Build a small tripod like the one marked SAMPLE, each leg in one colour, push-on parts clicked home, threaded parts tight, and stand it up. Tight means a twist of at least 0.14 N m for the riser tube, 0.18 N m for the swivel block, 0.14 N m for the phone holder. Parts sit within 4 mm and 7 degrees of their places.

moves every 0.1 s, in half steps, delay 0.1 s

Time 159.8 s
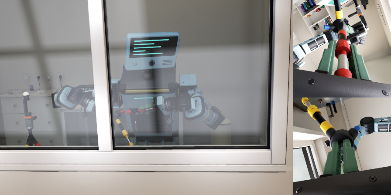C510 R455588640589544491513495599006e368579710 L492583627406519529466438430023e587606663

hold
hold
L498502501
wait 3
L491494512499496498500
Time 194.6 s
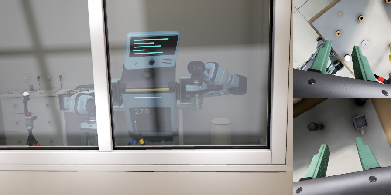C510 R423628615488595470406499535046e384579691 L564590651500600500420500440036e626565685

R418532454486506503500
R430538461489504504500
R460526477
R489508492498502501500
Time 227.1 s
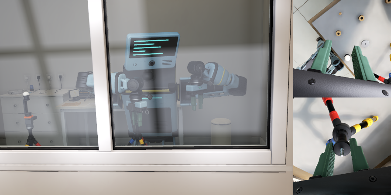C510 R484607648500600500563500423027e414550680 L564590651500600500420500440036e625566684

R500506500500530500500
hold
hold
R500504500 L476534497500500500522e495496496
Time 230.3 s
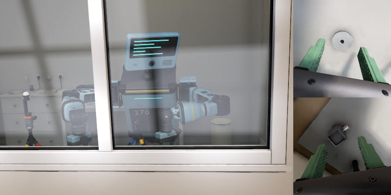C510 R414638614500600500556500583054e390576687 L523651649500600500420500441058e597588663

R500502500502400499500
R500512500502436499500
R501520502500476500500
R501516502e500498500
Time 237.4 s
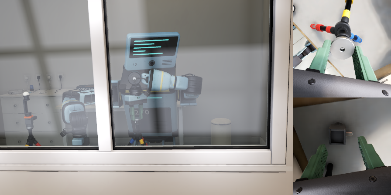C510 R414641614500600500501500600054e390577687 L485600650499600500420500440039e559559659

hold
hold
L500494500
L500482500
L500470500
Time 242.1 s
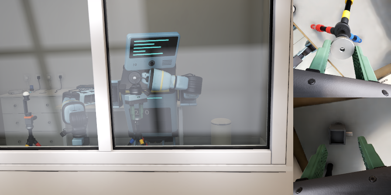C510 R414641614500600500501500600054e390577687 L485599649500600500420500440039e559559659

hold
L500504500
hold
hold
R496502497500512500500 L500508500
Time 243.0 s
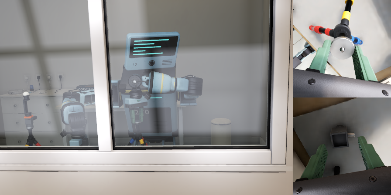C510 R412642613500600500518500598054e391578686 L485604649500600500420500440039e560560659

R495524496500514500500 L500504500500500500517
R498530496500508500500
R499526498 L502496499
R500516500 L509472500
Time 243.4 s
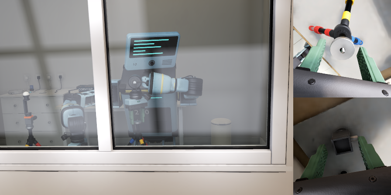C510 R412647612500600500528500596054e392580685 L485605649500600500420500440056e560561659

R498504501500500500460 L521448500
R500500500500500500460 L554450502
R501496502500498500460 L586464503
R510476510500492500500 L603476500e597478515
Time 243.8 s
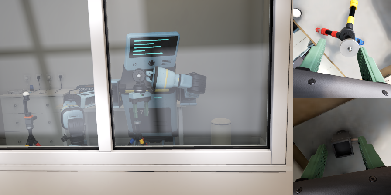C510 R412648612500600500528500596054e392581685 L493596650499600500420500440056e565558660

R519454517498486501500 L606484501502500499500e603470526
R532442521500476500460 L608490505
R542444523500468500469 L608496505503500501500
R549446523500462500500 L608498502
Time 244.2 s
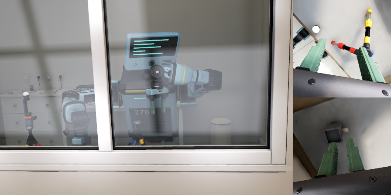C510 R417639616500600500514500599010e390577687 L516593650499600500420499441056e586554664

R551446522500462500500 L608500502502500499500
R551446522502462499500 L607506503e588516543
R551446522502462499500 L604514502502500499500
R548448521502462499500 L601526501
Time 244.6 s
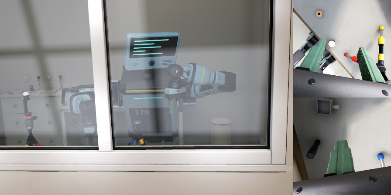C510 R428627621500600500486500599000e390571687 L539594651499600501420499441056e607558671

R548448521500462500500 L597538502502500499500
R548446521500462500500 L594548501502500499500
R549446523500462500500 L585552501
R551446522502462499500 L553534501
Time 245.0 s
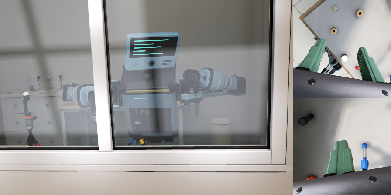C510 R438616626500600500458500591000e392566687 L560602651499600502420500440056e624566682

R550448520502462499500e522466495 L519512501
R548448521500462500500e524468494
R547448522500464500500e524472494
R549446523502462499500
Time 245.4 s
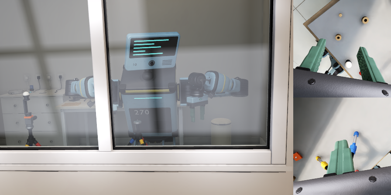C510 R449605630500600500434500575000e396560686 L564605651499600502420500441056e629570687

R550444520500462500500
R551448522500462500500
R549452523500462500500
R552458524502464499500
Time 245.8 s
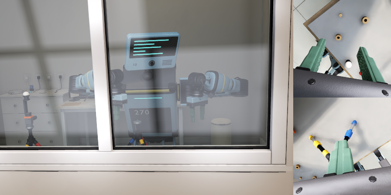C510 R460593635500600500416500554000e402554684 L564605651499600502420500440056e629570687

R557468526502464499500
R563480527500462500500
R566490530500462500500
R567498531500462500500
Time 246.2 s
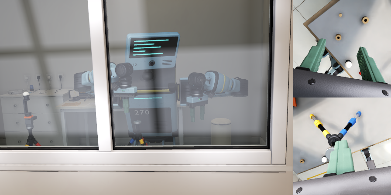C510 R473587640500600500404500528000e410551682 L564605651499600502420500440056e629569687

R564500529500464500500
R540500519500478500500
hold
R500500500
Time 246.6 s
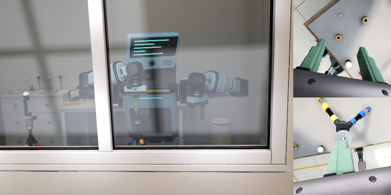C510 R484587645499600500400499508000e418551679 L564605651499600502420500440056e629569687

hold
R495504496500500500540
R465526483500498500540e471512505
R431550470502496499540e443530508
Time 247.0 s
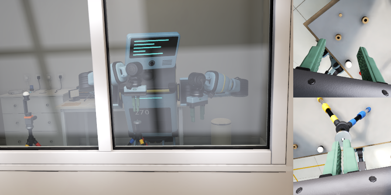C510 R483588644500600500400500508013e417551679 L564605651499600502420500440056e629569687

R413562461502496499533e437538510
R413562459500496500500
R416560459498494501500
R414560460
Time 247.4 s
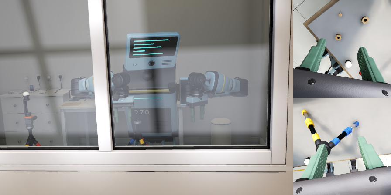C510 R465600636500600500400500505053e406558681 L564605651499600502420500440056e629569687

R413562461500496500500
R414562460500494500500
R416562459500494500500
R414562460500496500500
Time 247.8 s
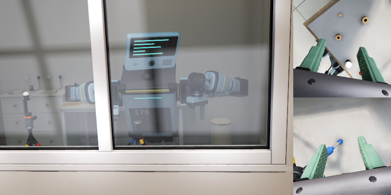C510 R446614628500600500400500500053e396567684 L564605651499600502420500440056e629569687

R414562460500496500500
R414560460500496500500e482522510
R414562460500496500500e488524507
R417562461498496501500
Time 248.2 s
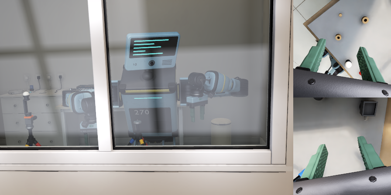C510 R427627620500600501400500497053e391574686 L564605651499600502420500440056e629569687

R424568466498496501500
R436566471500496500500
R464544484
R489514492
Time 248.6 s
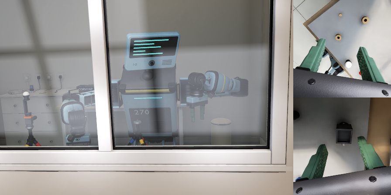C510 R412641613501600501400501494053e390581686 L564605651499600502420500440056e629569687

hold
R500498500498500501500
R500500500
hold
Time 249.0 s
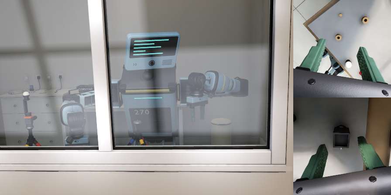C510 R411641613500600500400500494053e391581686 L564605651499600502420500440056e629569687

R503500501500502500500
R503502501500512500500
R500504500500524500500
R499506498500530500500
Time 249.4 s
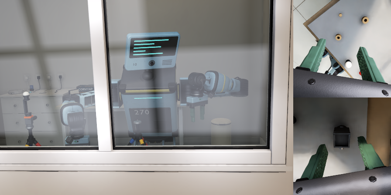C510 R412642613500600500400500500053e390582686 L564605651499600502420500440056e629569687

R501508497500530500500
R502516499500522500500
R500526500500514500500
R500530500500508500500
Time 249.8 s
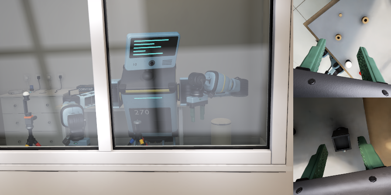C510 R412644613500600500402500519053e391583686 L564605651499600502420500440056e629569687

R500526500
R500514500
hold
hold
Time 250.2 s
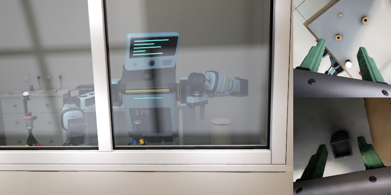C510 R412649613500600500402500521053e391585686 L564605651499600502420500440056e629569687

R500500500500500500460
R500500500500500500460
R500500500500500500460
R500500500500500500462
hold
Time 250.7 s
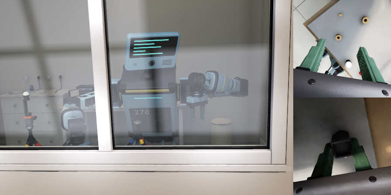C510 R412649613500600500402500521030e391585686 L564605651499600502420500440056e629569687

hold
R510486501500504500500
R526460502500510500500
R549440503500520500500
R574434502500530500500
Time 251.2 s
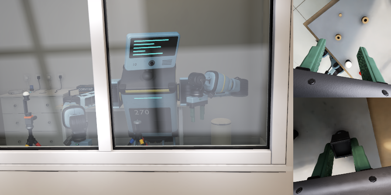C510 R415643613500600500404500527030e391583686 L564605651499600502420500440056e629569687

R589434504501538502500
R592436506500540500500e538460477
R592436506500538500500
R590436505500538500500
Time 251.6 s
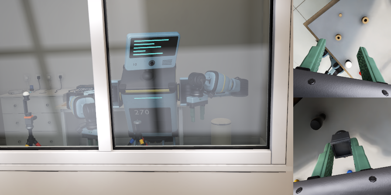C510 R434629613500600500414500552030e397576682 L564605651499600502420500440056e629569687

R590436510500540500500
R586436519500540500500
R579436532500540500500
R572436545500540500500
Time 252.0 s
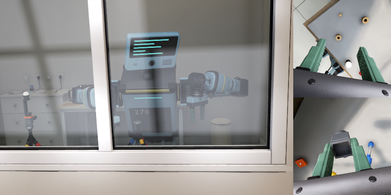C510 R453615616500600500433500574030e407569678 L564605651499600502420500440056e629569687

R568436554500538500500
R566434562502538499500
R565436565502540499500
R565436565500540500500
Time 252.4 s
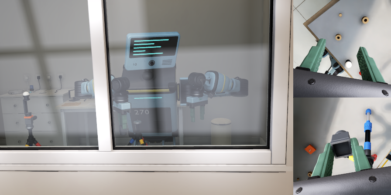C510 R468602628500600500457500590030e411561678 L564605651499600502420500440056e629569687

R563436566500540500500e529448507
R565436565500540500500
R550450550500552500500
R524476523500576500500
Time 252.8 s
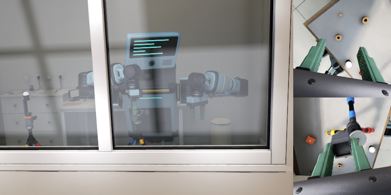C510 R482588642500600500486500599030e417550679 L564605651499600502420500440056e629569687

R505496504500594500500
R499502498500600500500
R499500498500600500500e500478512
R500498500500600500500
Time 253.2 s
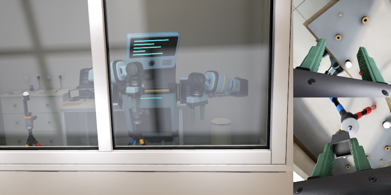C510 R484587643500600500551500586030e419546681 L564605651499600502420500440056e629569687

R500500500500600500500
R500500500498600501500
R500500500498600501500e505474513
R500500500500600500500
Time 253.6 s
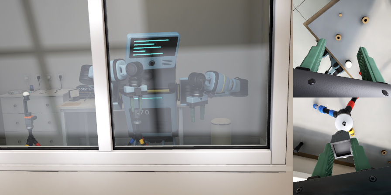C510 R484587643500600500596500529030e419541683 L564605651499600502420500440056e629570687

R500500500500600500500
R500500500500602500500
R498500501501602502500e502492504
R500500500501600502500e499504498
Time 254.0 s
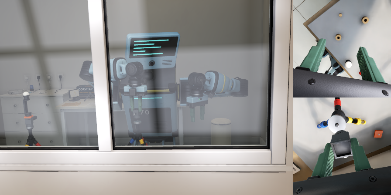C510 R484587644500600500590500456030e420537686 L564605651499600502420500440056e629570687

R499500498498600501500e499504498
R500500500498600501500
R500498500500600500500
R501498502500600500500
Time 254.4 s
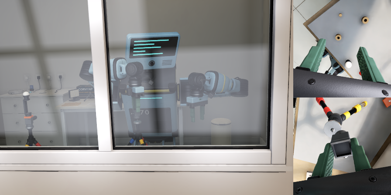C510 R484587643500600500536500407030e420536686 L564605651499600502420500440056e629570687

R500500500500578500500
R500500500500540500500
hold
hold
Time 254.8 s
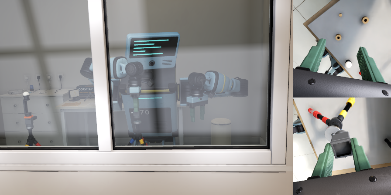C510 R484587644500600500491500400030e421533688 L564605651499600502420500440056e629570687

R502506520500502500500
R501514536
R502518529500502500500
R500518512
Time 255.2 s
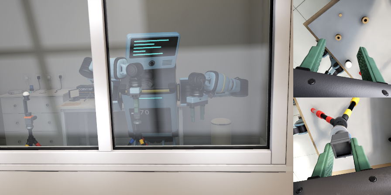C510 R484589648500600500490500400030e420532689 L564605651499600502420500440056e629570687

R500520500
R499518498
hold
hold
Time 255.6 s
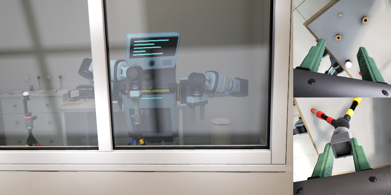C510 R484592648500600500490500401030e419533688 L564605651499600502420500440056e629570687

hold
hold
R500502500500500500530
hold
hold
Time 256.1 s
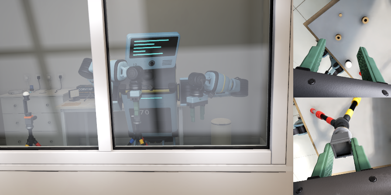C510 R484592649500600499490499401037e419533689 L564605651499600502420500440056e629570687

R500500500502500499500
hold
hold
R500500500500476500500
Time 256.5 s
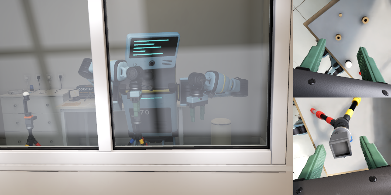C510 R484593649500600500490500401060e419533688 L564605651499600502420500440056e629570687

R502500499500436500500
R500500500500406500500e487540477
R500500500500396500500
R500500500500396500500
